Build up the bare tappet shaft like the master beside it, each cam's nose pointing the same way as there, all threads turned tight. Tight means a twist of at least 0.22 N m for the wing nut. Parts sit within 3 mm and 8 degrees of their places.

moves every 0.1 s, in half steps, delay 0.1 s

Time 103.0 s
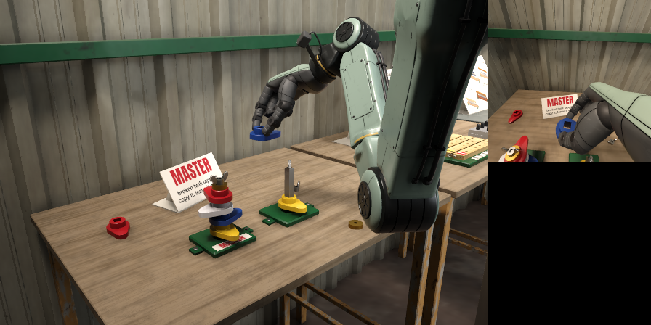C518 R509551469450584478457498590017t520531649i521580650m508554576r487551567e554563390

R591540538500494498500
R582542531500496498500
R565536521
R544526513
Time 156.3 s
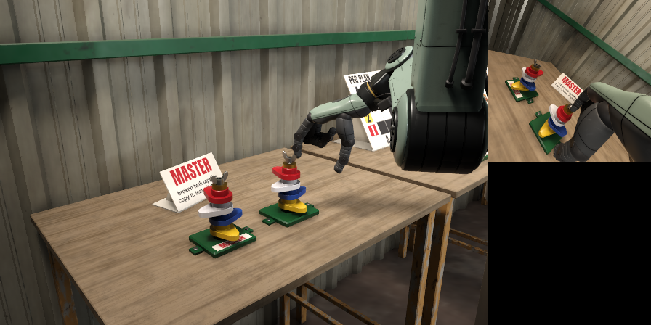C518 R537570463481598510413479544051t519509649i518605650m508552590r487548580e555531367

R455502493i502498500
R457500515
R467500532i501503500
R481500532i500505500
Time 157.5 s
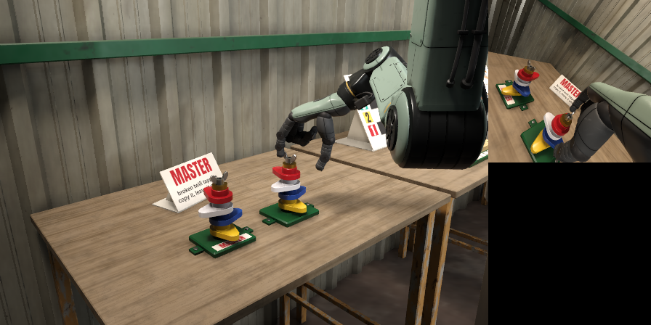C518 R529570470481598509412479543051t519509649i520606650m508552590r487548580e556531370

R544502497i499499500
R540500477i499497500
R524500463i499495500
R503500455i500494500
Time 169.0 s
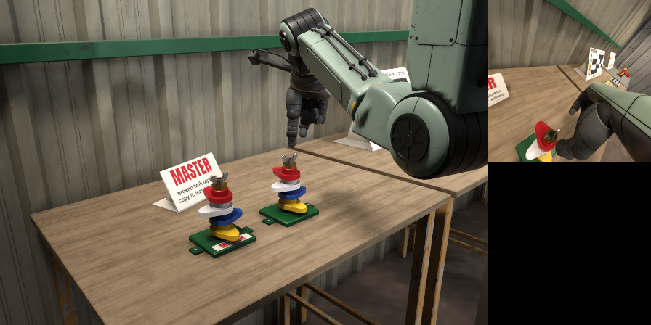C518 R529557472484598508536499593039t519516649i519596650m508553589r487548580e556531362

R529492505509468523500
R529490505507470523500
R531492507505470524500
R531492507503470524500
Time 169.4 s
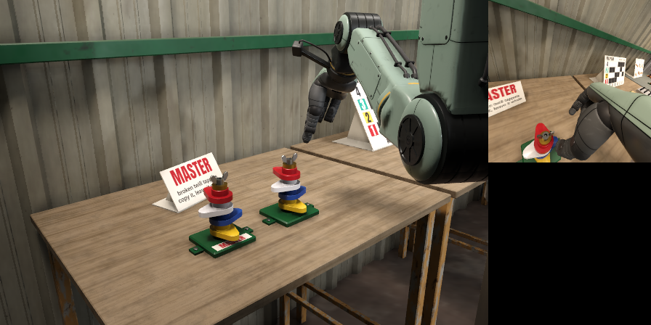C518 R533555473468594507515498599039t519516649i519596650m508553589r487548580e555531358

R531492507503470524500
R531492507500470522500
R527492507498472520500
R521494506498476516500
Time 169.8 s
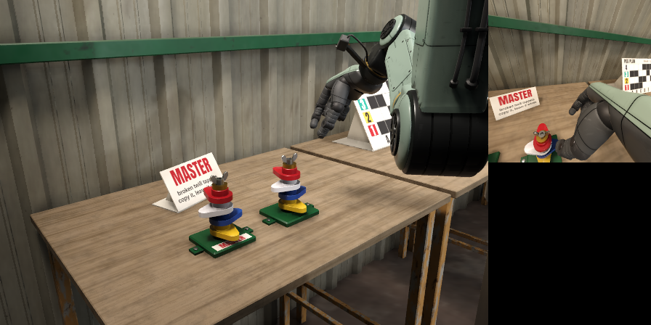C518 R540553475451587498492498600039t519516649i519596650m508553589r487548580e555531364

R512496503499486508500
hold
hold
R498500500
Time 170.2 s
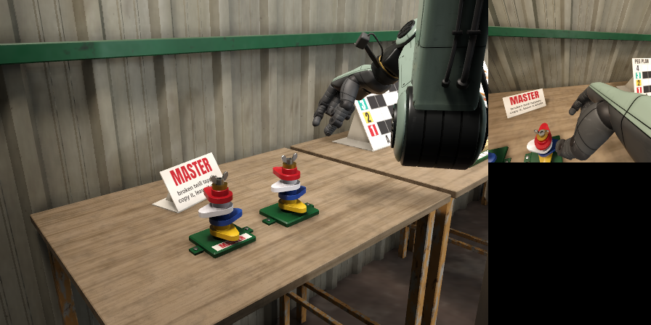C518 R542552475446584493484498599039t519516649i519596650m508553589r487548580e557531371

hold
hold
R500500500
hold
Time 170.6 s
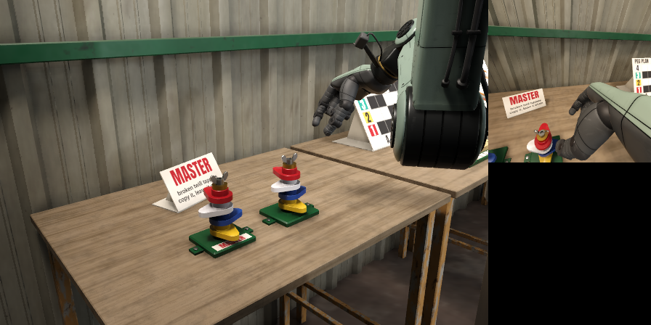C518 R542552475446584493484498599039t519516649i519596650m508553589r487548580e557531371

hold
hold
hold
hold
hold
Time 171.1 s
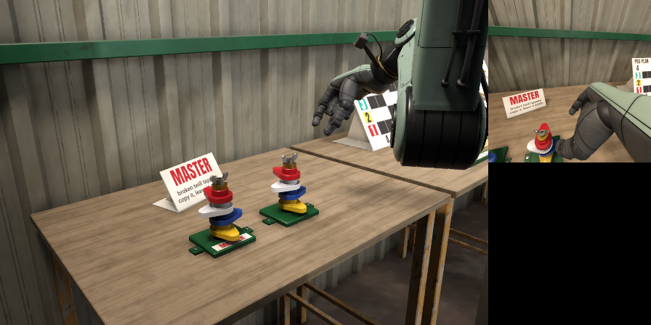C518 R542552475447584493484498599039t519516649i519596650m508553589r487548580e557531371

hold
hold
hold
hold
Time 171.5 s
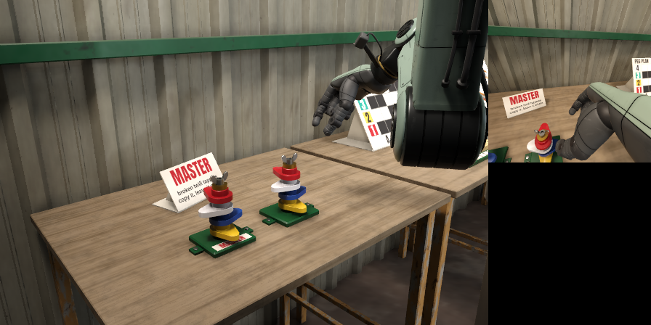C518 R542552475447584493484498599039t519516649i519596650m508553589r487548580e557531371

hold
hold
hold
hold
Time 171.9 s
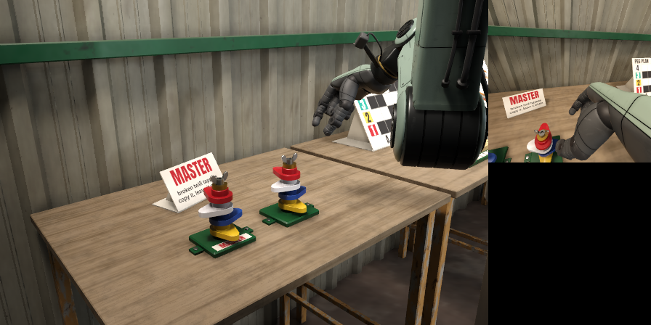C518 R542552475447584493484498599039t519516649i519596650m508553589r487548580e557531371

done
